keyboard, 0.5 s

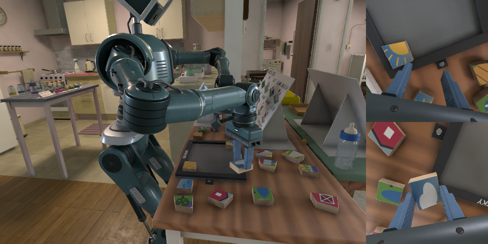R 166 327 578, 1 100 1, -36 0 93, 42. L 154 336 878, -9 99 -10, -71 0 71, 51. Base. Camera 405, -2 32 95, 100 5 0

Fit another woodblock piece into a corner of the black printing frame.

R> a15 f9 w50 q43 x3 L> d43 f10 w57 i4 e10 l5
